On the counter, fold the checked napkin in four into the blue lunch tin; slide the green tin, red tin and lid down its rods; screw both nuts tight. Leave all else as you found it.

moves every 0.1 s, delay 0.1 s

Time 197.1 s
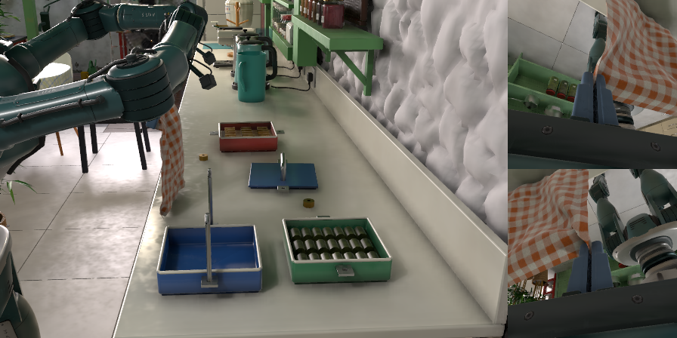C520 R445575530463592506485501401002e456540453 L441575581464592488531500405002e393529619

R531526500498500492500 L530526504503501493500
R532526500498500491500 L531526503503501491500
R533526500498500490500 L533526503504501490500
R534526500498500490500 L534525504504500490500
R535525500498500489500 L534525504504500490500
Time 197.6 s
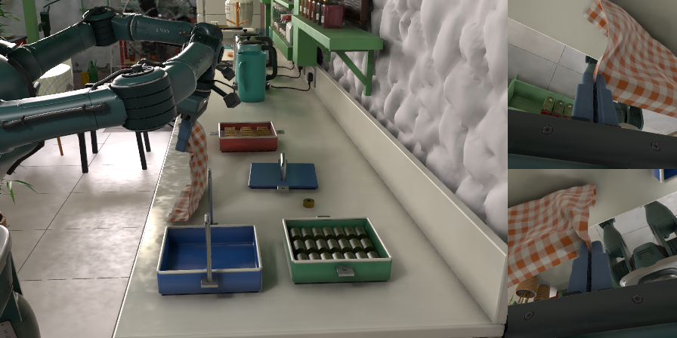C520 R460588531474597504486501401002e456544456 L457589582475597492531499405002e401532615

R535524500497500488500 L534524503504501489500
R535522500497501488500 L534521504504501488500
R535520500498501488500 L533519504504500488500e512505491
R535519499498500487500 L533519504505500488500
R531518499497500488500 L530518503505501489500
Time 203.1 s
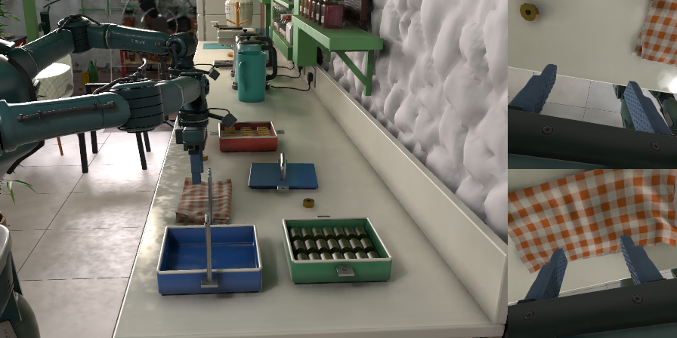C520 R464615558501600500501500400064e447553485 L451598610500600500500500400081e379538629

R508528503
R506525502500500501500
R504521501
R502516501
R501512500
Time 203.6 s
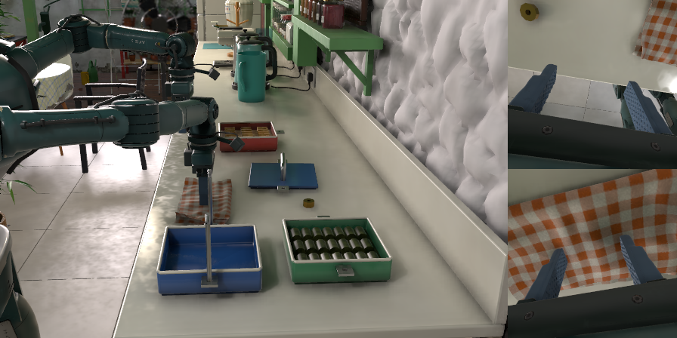C520 R468628560499600500501500400064e445562489 L451598610500600500500500400081e379538629

R500507500
hold
L501501500
hold
R500505500500500500490 L501500500
hold
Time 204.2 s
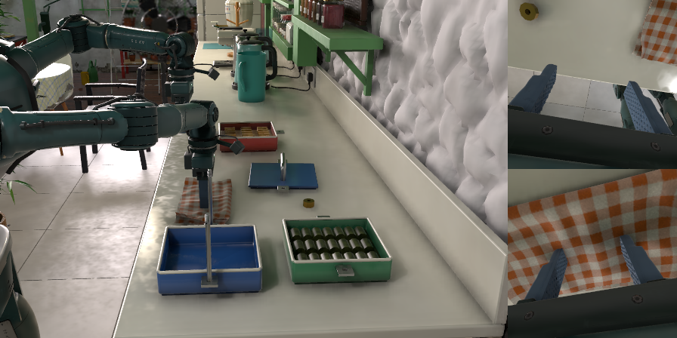C520 R468629560500600500501500400064e444563489 L450598610500600500500500400081e379538629

hold
hold
R500505499500500500490
hold
hold
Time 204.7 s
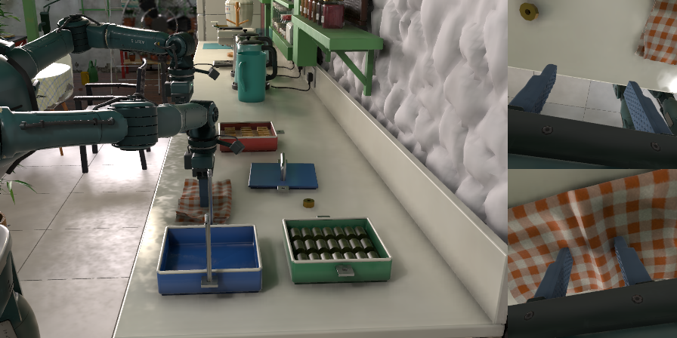C520 R468629560500600500501500400045e444563489 L450598610500600500500500400081e379538629

R500505500500500500497
hold
hold
R500505500500500500490
R500505500500500500490
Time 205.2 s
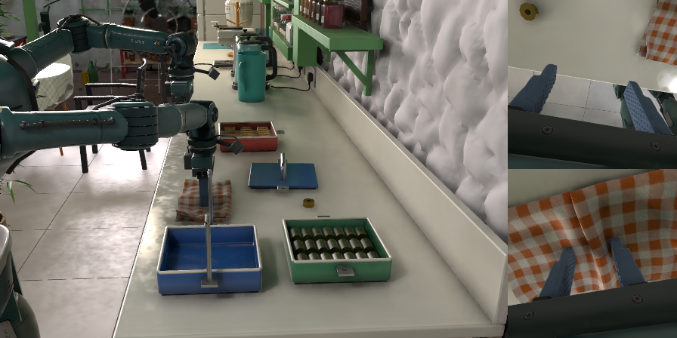C520 R468629560500600500501500400042e444563489 L450597609500600500500500400081e379538629

hold
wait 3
R500505500500500501490
hold
hold
R500505500500500500497
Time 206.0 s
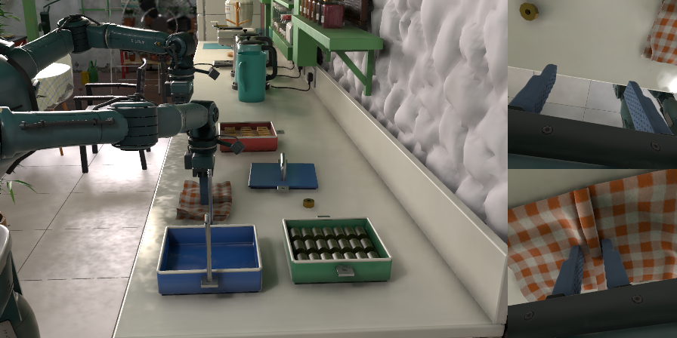C520 R468629560499600501502501400023e444563489 L450597610500600500500500400081e379538629

hold
hold
R500505499499500500490
R500505499499500500490
R500505499500500500494
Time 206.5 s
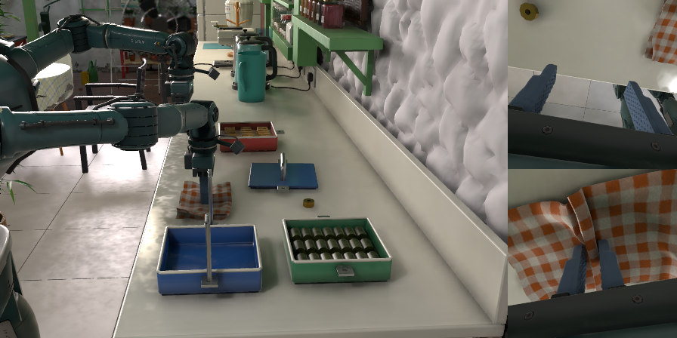C520 R468629560500600501502501400012e444563489 L450597610500600500500500400081e379538629

R500505499500500500494
hold
hold
hold
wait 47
R500495500
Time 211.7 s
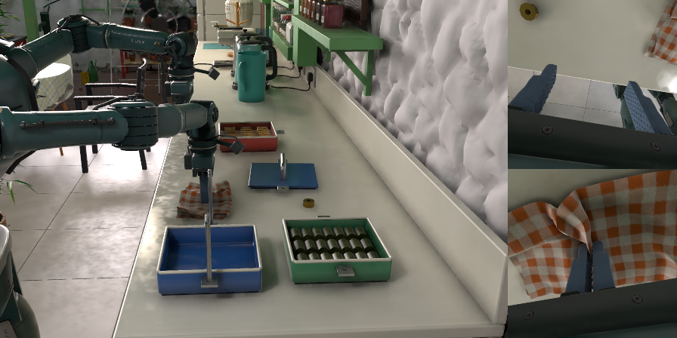C520 R468629560500600500502500400004e444563489 L450597610500600500500500400081e379538629

R500484500
R501472500
R500465499500501500500
R500460499
R500457498500502500500
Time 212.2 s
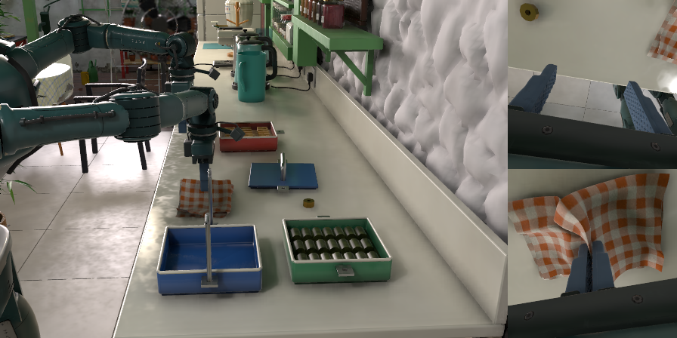C520 R468620559500600500501500400003e445557488 L451598610500600500500500400081e379538629

R498457495500504500500
R496459490500506501500
R493465482500509501500
R490471475500512500500
R486478468500515500500
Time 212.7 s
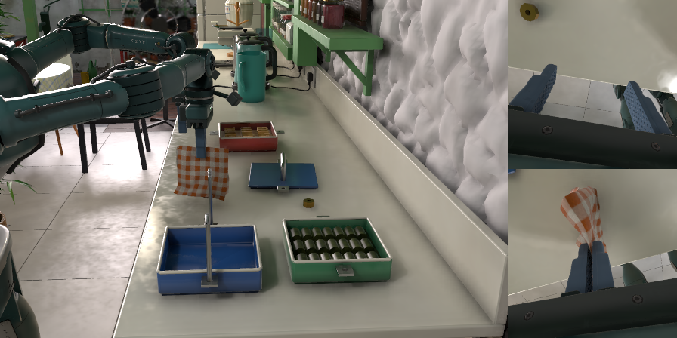C520 R466598555500600501492501400003e448545482 L451598610500600500500500400081e379538629

R483483463500518501500
R482487458499520501500e510484457
R481489457499521501500
R480492457500522501500
R480495457500522501500
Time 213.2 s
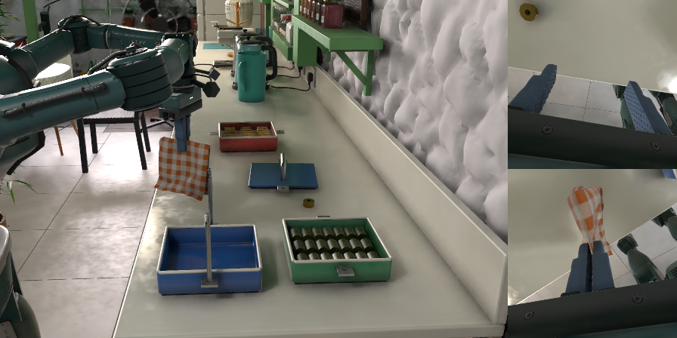C520 R458589535500600500461500408003e454537460 L451598610500600500500500400081e379539629

R480498456499523501500
R481499456499523501500
R482500456500523501500
R485501455500524501500
R489501454499525501500
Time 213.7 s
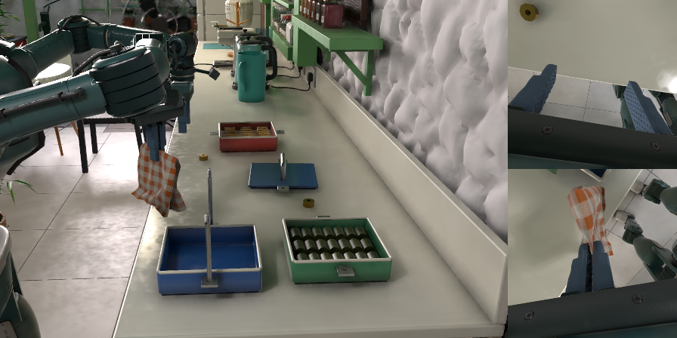C520 R448587512500600501428501431003e454534437 L451598610500600500500500400081e379539629

R493502454499525501500
R498502453499526501500e485501453
R501502452500527500500e480501452
R503502452500527500500e477504452
R504503455499525501500e476506456
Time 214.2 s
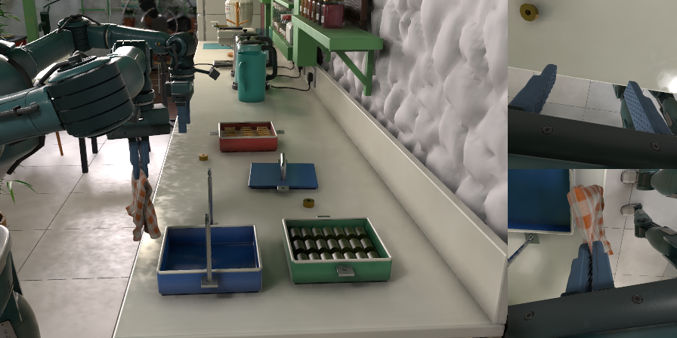C520 R445588488500600501404500471003e447534412 L451598610500600500500500400081e379538629

R503502472499515501500e484504473
R501501490e495504491
Re500500499
R500500501499500500500
hold
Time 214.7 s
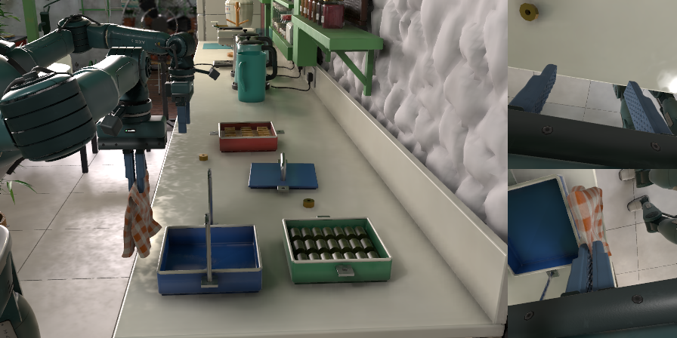C520 R446589475500600500400500494003e440536400 L451598610500600500500500400081e379538629

hold
hold
hold
hold
hold
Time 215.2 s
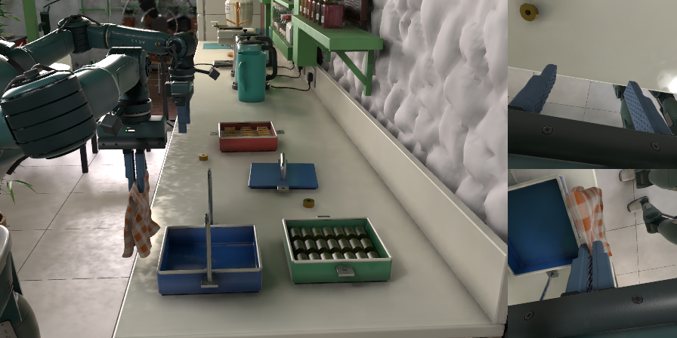C520 R446589476500600500400500494003e441536401 L451598610500600500500500400081e379538629

hold
hold
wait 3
R504512500
R509524500
R516525500500500502500
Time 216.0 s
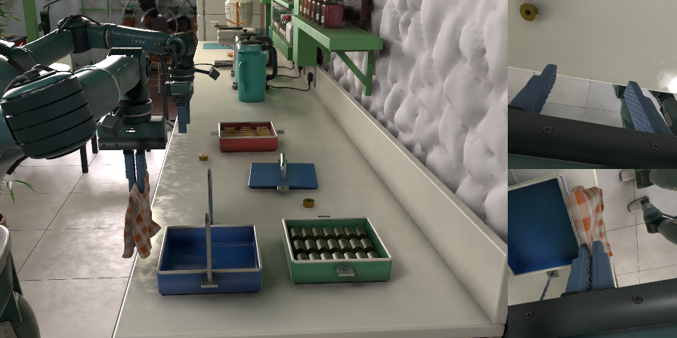C520 R446590476500600500400500494003e441536401 L451598610500600500500500400081e379538629

R521518501500500504500
R525512501500500506500
R528508502500500507500
R529508502500500507500
R528509501499500507500
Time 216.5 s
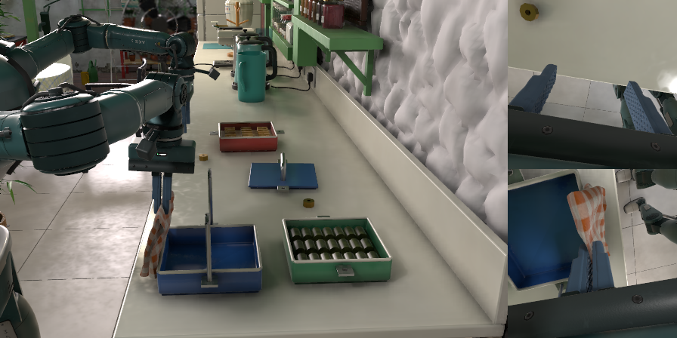C520 R458599476491600500401491494003e444542404 L451598610500600500500500400081e379538629

R527512501499500507500
R527513501499500507500
R526515501500500507500
R525517501500500506500
R523520501499501506500
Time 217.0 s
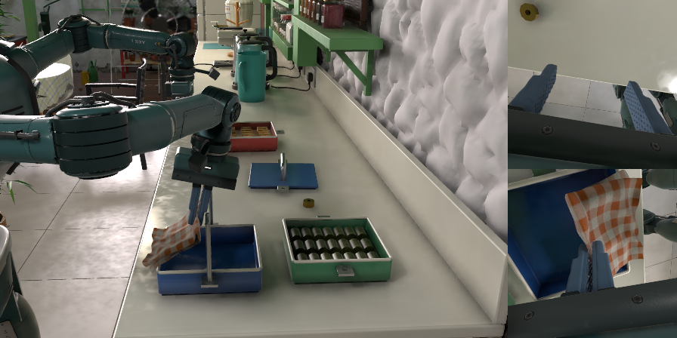C520 R472605477477597499403477494003e450547411 L451598610500600500500500400081e379538629

R521521501499500505500
R518523501500500504500
R515525500500500503500e506510515
R513526500500500503500
R512525501500500502521
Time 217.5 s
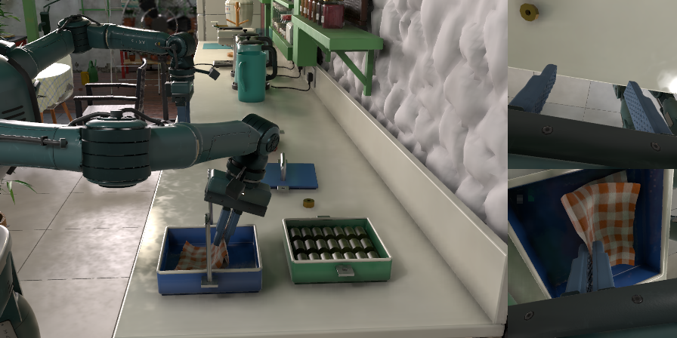C520 R483617478468595498406468495003e454553421 L451598610500600500500500400081e379538629

R507517501
R503505500500500500500
hold
R500499500
hold
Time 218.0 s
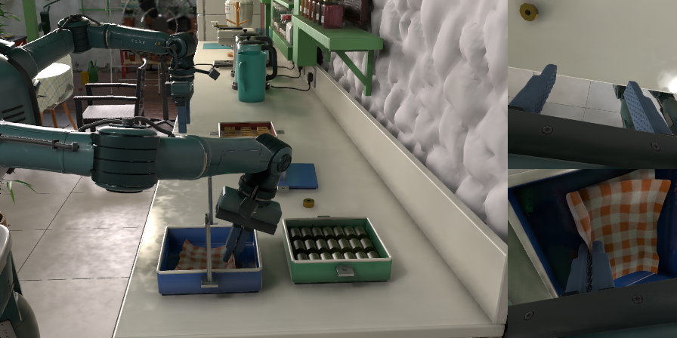C520 R486624478465594498406465495003e455556425 L451598610500600500500500400081e379538629

hold
R500500500
R501498500500500499500
R504487501500500493500
R507476501501500485488
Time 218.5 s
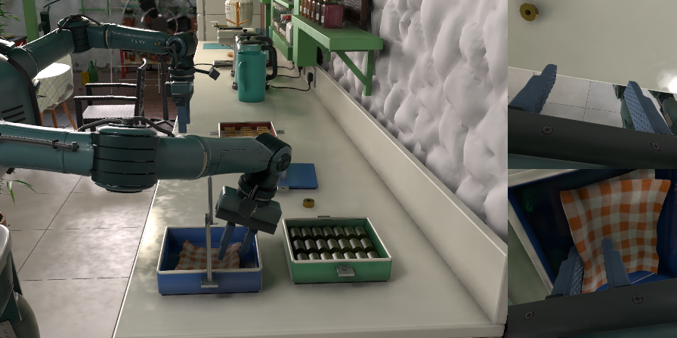C520 R486624478466594498406466495024e455556425 L451598610500600500500500400081e379538629

R506478499501500480500
R503490497501500480500
R500505497501500485500
R499515498501500490500
R499523499
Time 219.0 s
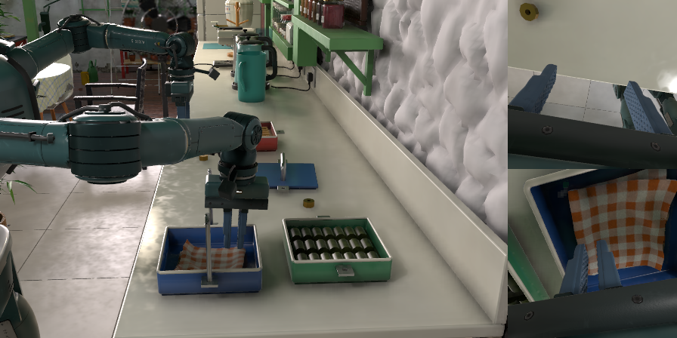C520 R488617477496600500400496494012e451550414 L451598610500600500500500400081e379538629

R500521500
R500499501
R500474500500500500510
R499459500
R496457501e496480496
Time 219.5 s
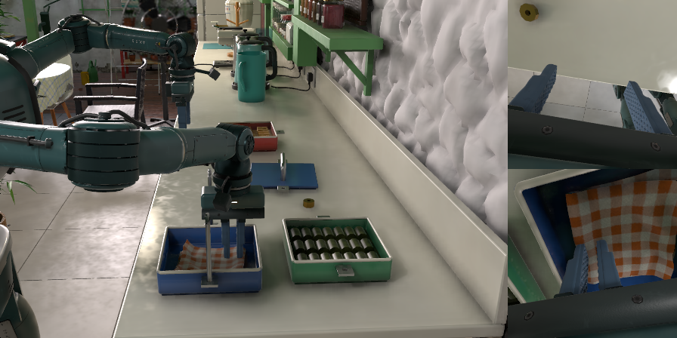C520 R488619477500600500400500495015e451551413 L451598610499600500500500400081e379538629

R495455501e496478498
R495454501e496479499
R495454501e495480498
R495454501
R494454502
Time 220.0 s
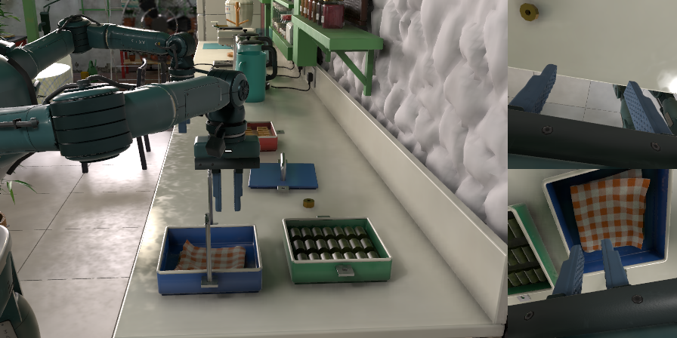C520 R485595477500600500400500494022e449540412 L451598610500600500500500400081e379538629

R494457502
R497473501500500500500
R499490500
R500500500
hold
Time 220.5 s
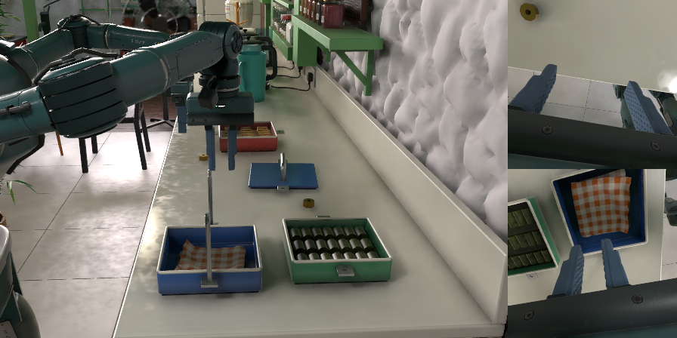C520 R483579478500600500400500494022e447533413 L451598610500600500500500400081e379538629

hold
hold
R505501501499500500496 L514498489498486497460
R510502503498500500500 L527496478495473493460
R513503504498500500500 L534495473494466491460e518493491
R513502503498500500500 L534494474494466491460e518492490
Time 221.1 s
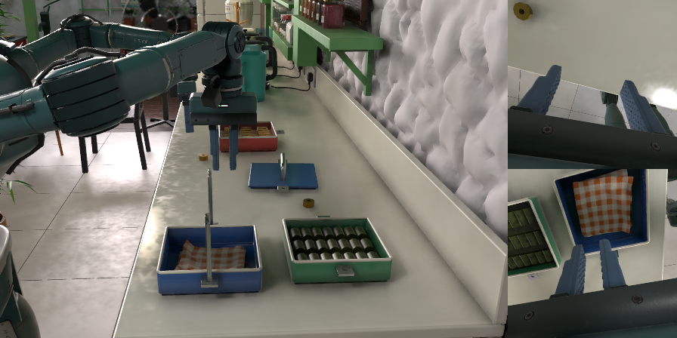C520 R485579478500600499400500494018e448533415 L456597605504600497519496402066e382538628

R512501503498500499500 L534494474494466492461e519493489
R511502503498500499500 L533494473493466492500e518494489
R512503504497500500500 L534494474492466492500e519495488
R512502504497500500500 L533494474491467492500e519495487
R512502504 L533495474490467492500e519495486
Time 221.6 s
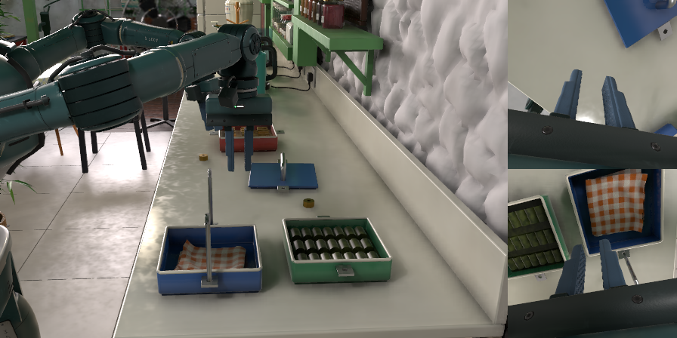C520 R492580480500600495400500494018e451533421 L474594591521597494571480432021e392534621

R511502503498500499500 L533494474489467492500
R512502503498500499500 L533494474487468493500
R512501504497500500500 L534494474486468493500
R512502504 L534494475485469492500
R512502504498500500500 L533493475484469492500
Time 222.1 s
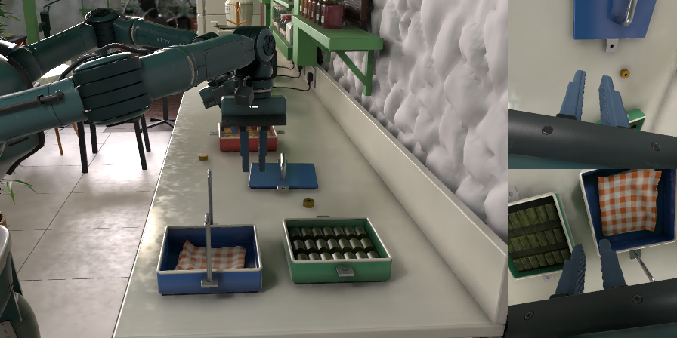C520 R498581482500600491400500495018e453534428 L491591578538592492592462489018e403532613

R512502503498500499500 L532493474483469493500
R511502503497500499500 L533493474482470493500e519497478
R512502503 L533493474481471493500e518497477
R512502504498500500500 L533493475480472493500
R512501504497500500500 L533493474479473494500
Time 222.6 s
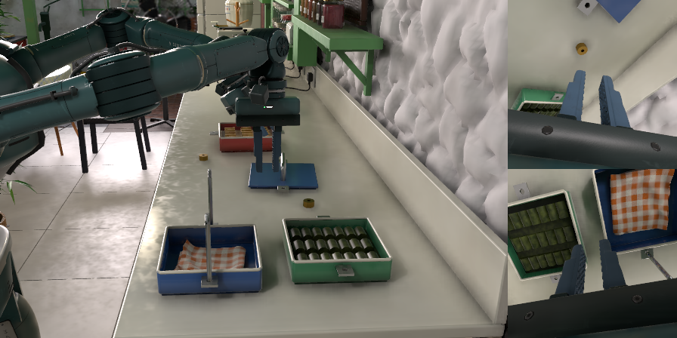C520 R504582484501599487400500495018e454534435 L509588564554584490575458550018e413532602

R512501504497500499500 L533493474478473494500
R512502504498500499500 L533493474477473493500
R512502503498500499500 L532493474477474493500
R512502503498500500500 L532493475477474493500
R511502503498500500500 L531493477478476494500
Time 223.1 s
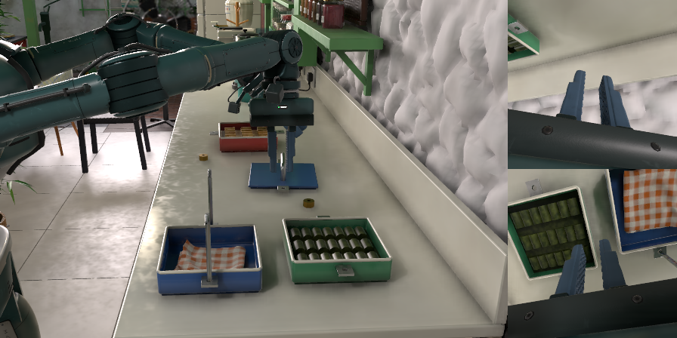C520 R510583486501598482400500495018e455536445 L526584550568573489536481591018e422534588

R507501502 L520495485486484496500
R502500501499500499500 L507498495495494498500
hold
hold
hold
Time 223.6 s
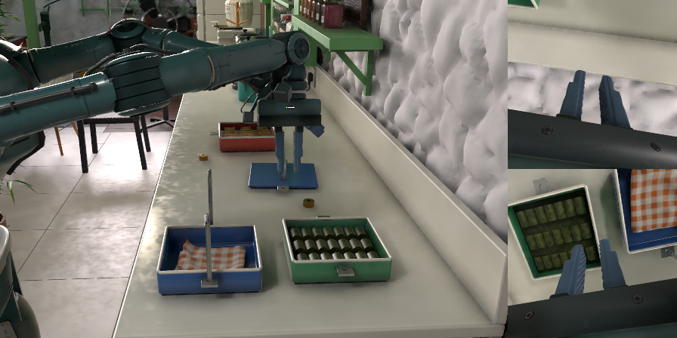C520 R513584487501598480400500495018e456537450 L535582544574567491512500599018e426537579

L500500500500500500500
R500509500 L500500500
R500526500
R500541499
R501545499
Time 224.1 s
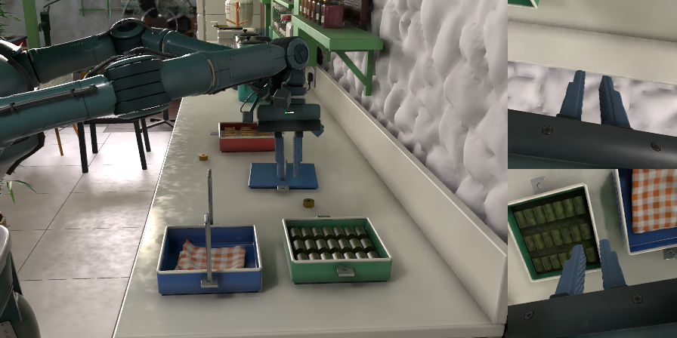C520 R513588487501598480400500495018e456539449 L535582544574566491512500599018e426537579

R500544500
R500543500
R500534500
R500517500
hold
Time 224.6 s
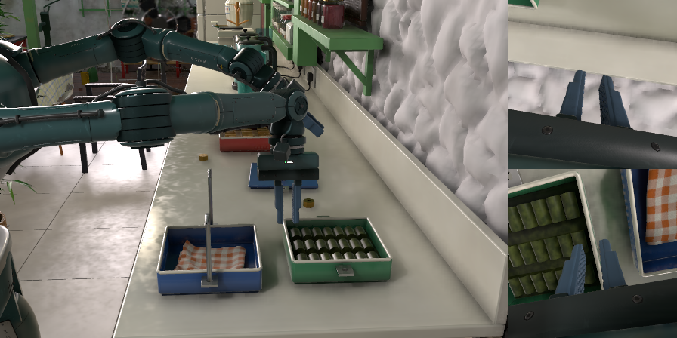C520 R514610487501598480400500495018e458549447 L535582544574567491512500599018e426537579

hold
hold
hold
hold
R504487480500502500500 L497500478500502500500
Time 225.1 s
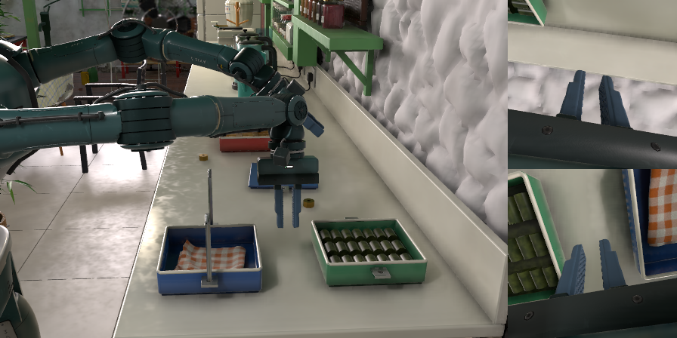C520 R514611487501598480400500495018e458550447 L535582544574567491512500599018e426537579

R508473460500505500500 L494500457500504500500
R509466449501506500500 L493499444500506500500
R508467450501506501500 L493499445500506500500e505496472
R509467452500506501500 L493500447500506500500
R509467453499506500500 L493500448500506500500
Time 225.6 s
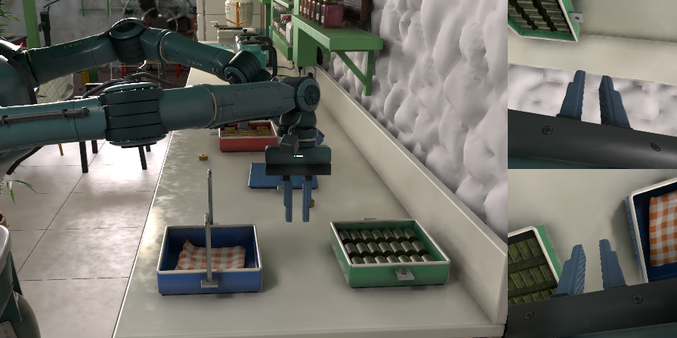C520 R517599468500598481400500503018e456544435 L532582524573567485520500598018e428536570

R509468451499506500500 L493500446500505500500
R509470454499505500500 L493500449500505500500
R505481471500503500500 L495500468
R502493490 L498500489
hold
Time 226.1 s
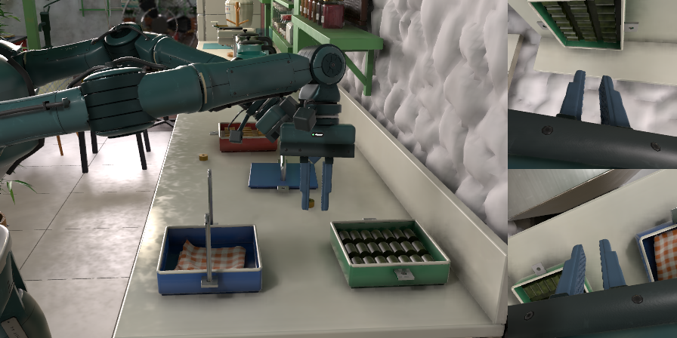C520 R521584446498598481401500511018e454538427 L529582499571567479528500596018e430537555

hold
hold
hold
B500500505
B501499519
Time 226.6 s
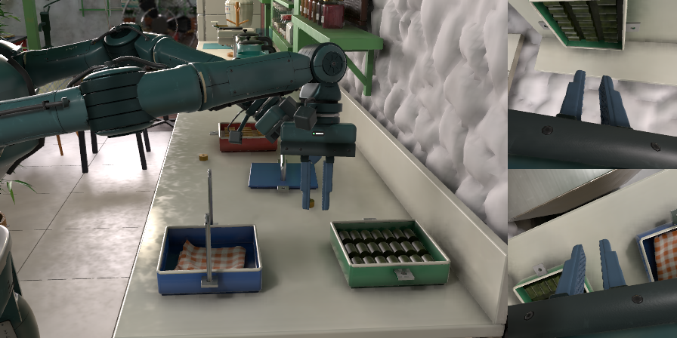C520 R521584446498598481401500512018e454538427 L529582499572567479528500596018e430537555

B502499537
R500500501 B502499550
B502499552
B502498543
B501499526
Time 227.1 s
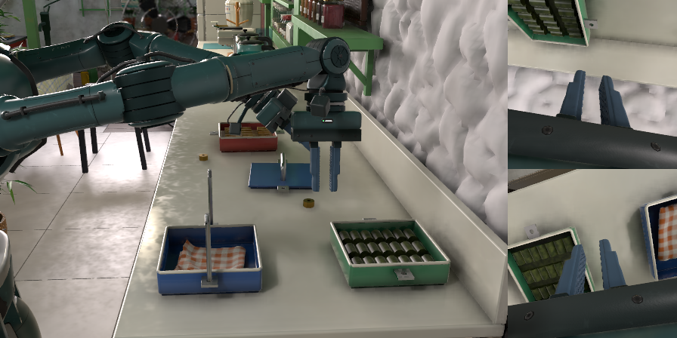C520 R528584468500598481400500498018e463538441 L528582522574567489515500599018e423537564

R501500498500501500500
hold
R499500500
hold
hold
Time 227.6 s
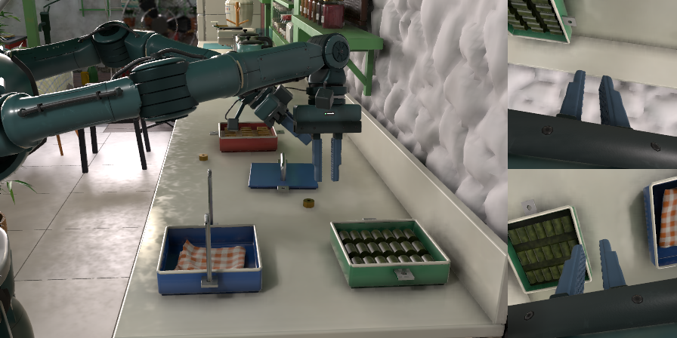C520 R529584476501598480400500495018e466538446 L527582529574567492511500599018e420537567

hold
hold
R507518499500500495506
R513536499501499490500
R516546498501499488500
R517544498501499487500
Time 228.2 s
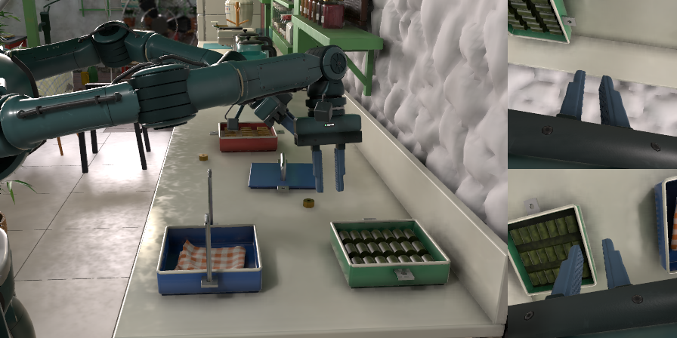C520 R532591475508598481400507494024e466541442 L527582529574567492511500599018e420537567

R516543499501499487500
R514540500501499488500
R509526499501500492500
hold
hold
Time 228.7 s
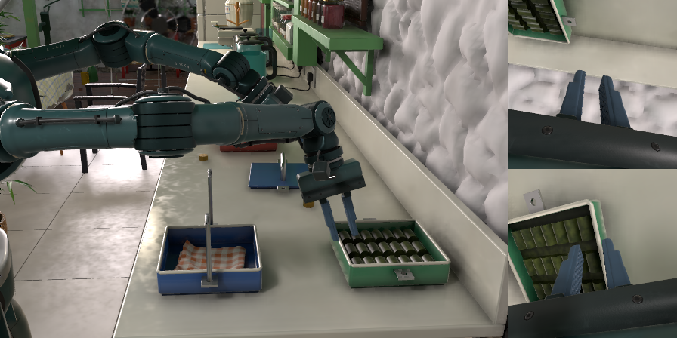C520 R539611475528594482404527494024e467549437 L527582529574567492511500599018e420537567

R500499500
R501501500500500501496
R500508500500500504500
R499514500500500506500
R500517500499500506500
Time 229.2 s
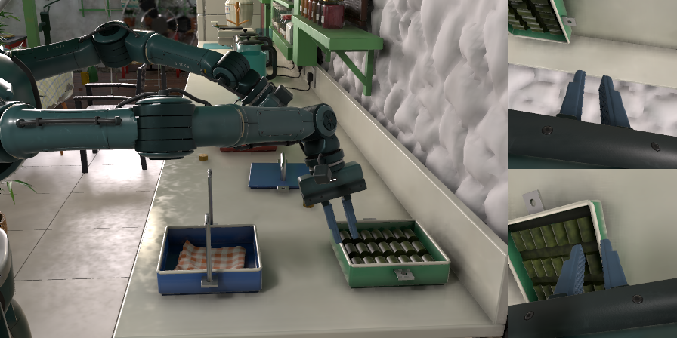C520 R539612475526595483403525494020e467550438 L527582529574567492511500599018e420537567

R500516500499500505500
R500514501
R500512500500500501500
R500508500500500501500
hold
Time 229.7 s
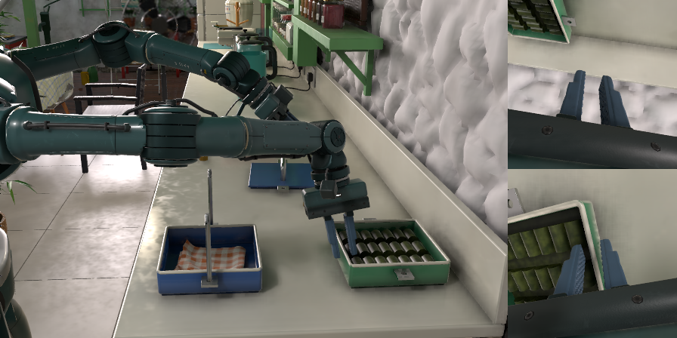C520 R539620475519596482402518494020e468555443 L527582529574567492511500599018e420537567

hold
R500499500500500500493
hold
hold
hold
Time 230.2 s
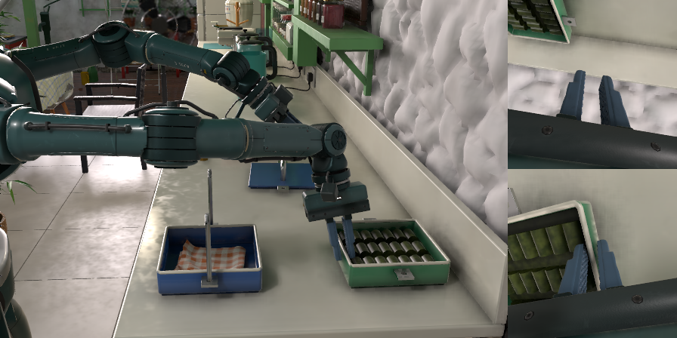C520 R539621475518597482402517494013e468555444 L527582529574567492511500599018e420537567

R498500500
R492500500500500503500
R485500499500500505500
R481500499500500507500
R479500498499500507500
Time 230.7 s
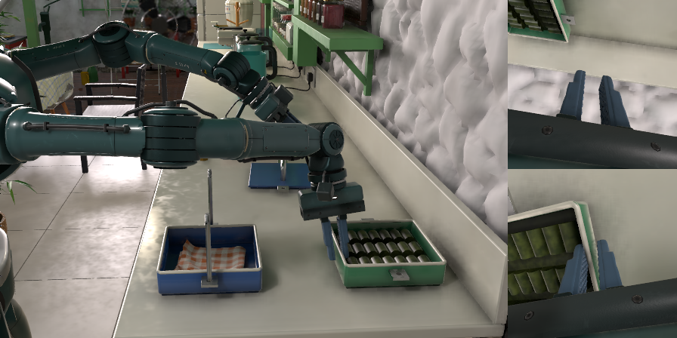C520 R535621475514597482401513494014e468555442 L527582529574567492511500599018e420537567

R479500498499500507500
R480500499500500506500
R480500499500500506500
R481500499500500505500
R488500499
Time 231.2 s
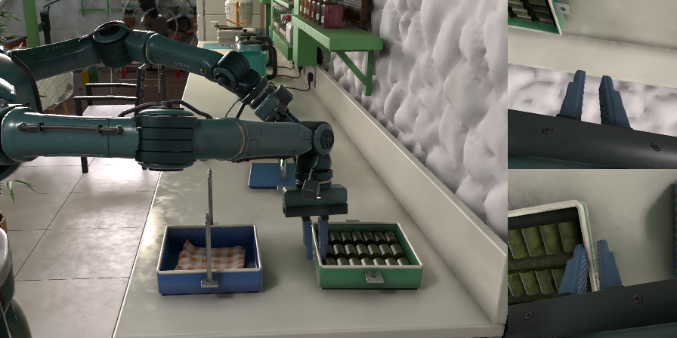C520 R525621474503598481400502494014e467554437 L527582529574567492511500599018e420537567

hold
R499500500500500501500
R500500500499500501486
hold
hold
